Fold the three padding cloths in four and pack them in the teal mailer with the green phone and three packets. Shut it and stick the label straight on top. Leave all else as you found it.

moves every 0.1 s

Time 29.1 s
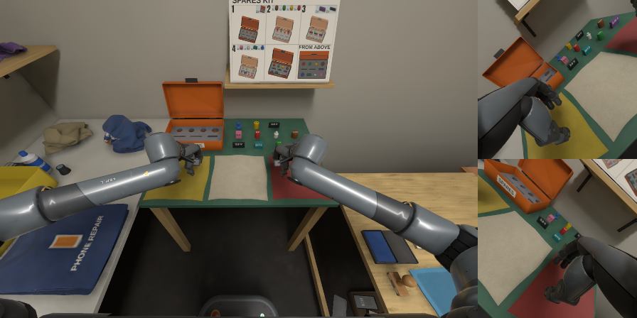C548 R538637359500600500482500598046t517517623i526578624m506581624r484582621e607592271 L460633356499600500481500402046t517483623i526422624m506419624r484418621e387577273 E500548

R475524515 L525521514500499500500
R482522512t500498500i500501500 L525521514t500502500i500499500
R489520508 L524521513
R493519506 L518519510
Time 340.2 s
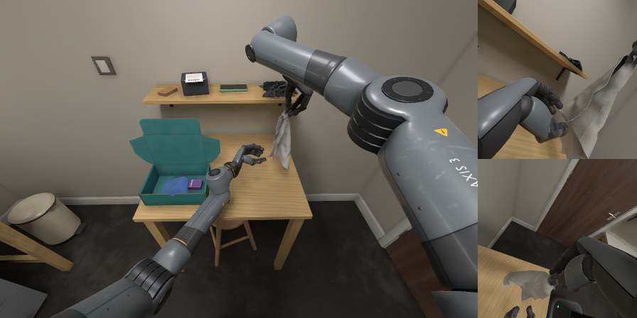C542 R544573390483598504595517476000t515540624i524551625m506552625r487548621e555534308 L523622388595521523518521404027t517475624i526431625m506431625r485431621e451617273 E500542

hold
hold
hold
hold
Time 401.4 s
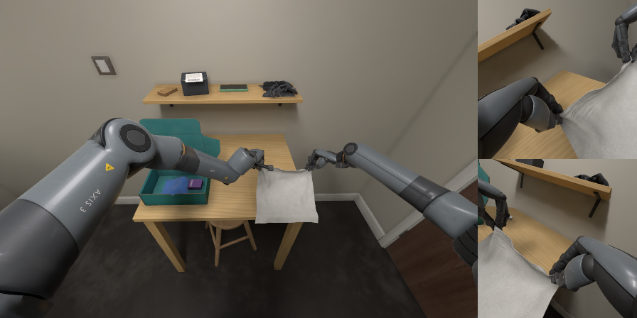C542 R577642388461592508469479593000t515542623i524549625m506551625r487548621e610579277 L523642387522596516478521405000t513457623i524451625m506448627r487453621e447552309 E500542

R500501492 L500500492
R500500491 L500501491
R500501489 L499501489
R500501488 L500501488
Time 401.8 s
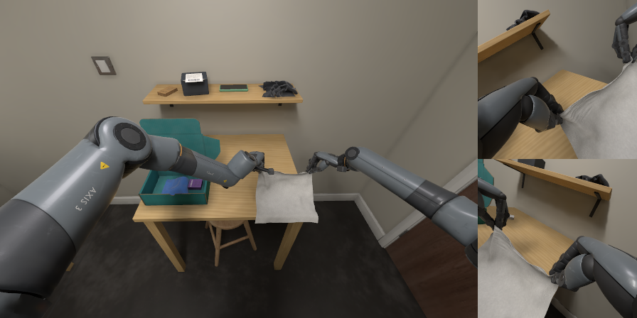C542 R577643384461592508469479593000t515542623i524549625m506551625r487548621e613579274 L523642384522596516478521405000t513457623i524451625m506448627r487453621e445551310 E500542

R500500487 L500500487
R500500486 L500500487
R500498485 L500499485
R500498485e509490489 L500498484
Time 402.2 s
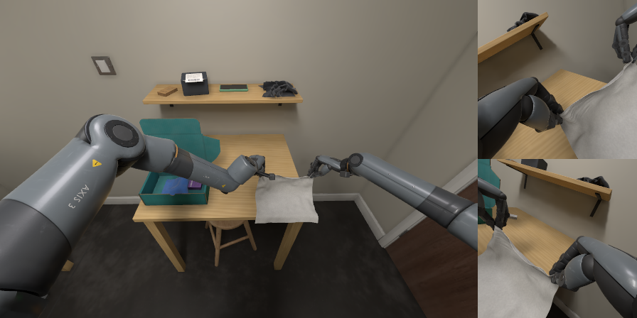C542 R578642378461592508469479593000t515542623i524549625m506551625r487548621e617577269 L523643378522596516478521405000t513457623i524451625m506448627r487453621e443550309 E500542

R500498484 L500498484
R500498484 L500498484
R500499484501500500500 L500499484e497494499
R500500484502500500500e508494486 L500501484502500500500e496497500
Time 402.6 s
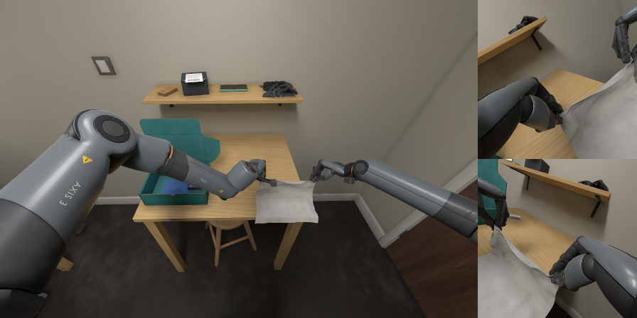C542 R578642372462592508469479593000t515542623i524549625m506551625r487548621e621573263 L523642372522596516478521405000t513457623i524451625m506448627r487453621e440548309 E500542

R500502484503500501500e506493486 L500503484503500499500e495503499
R500502484504500501500 L500503485503500499500
R499506484503500501500 L499506484503500499500
R500505485504500501500 L500505485504500499500
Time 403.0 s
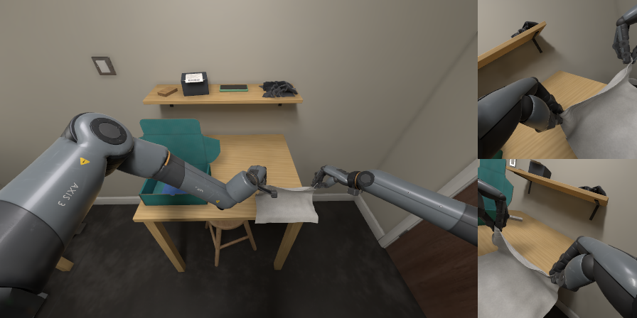C542 R578643365460591513469473591000t515542623i524549625m506551625r487548621e623571257 L523643364523595521478526406000t513457623i524451625m506448627r487453621e438550309 E500542

R500506486504500501500 L500506485504500499500
R500506486503500500500 L500507486503500500500
R500506487504500500500 L500507487503500500500e494516499
R500507488504500501500 L500507487504500499500e492518498
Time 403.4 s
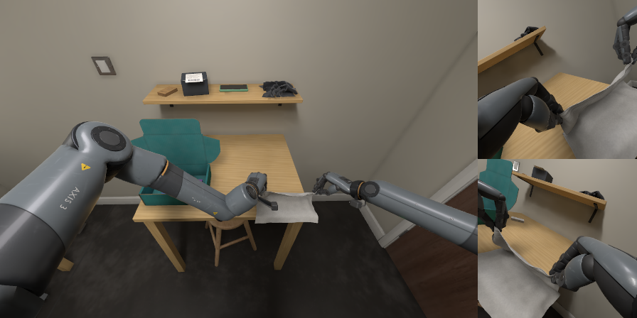C542 R578646359460590519470468590000t515542623i524549625m506551625r487548621e625572252 L523646358524594526478531408000t513457623i524451625m506448627r487453621e435555309 E500542

R500507488504500501500 L499507489504500499500
R500506489504500501500 L499507490504500499500
R500507490503500501500 L500508490504500499500
R500508491503500501500 L500507490503500499500
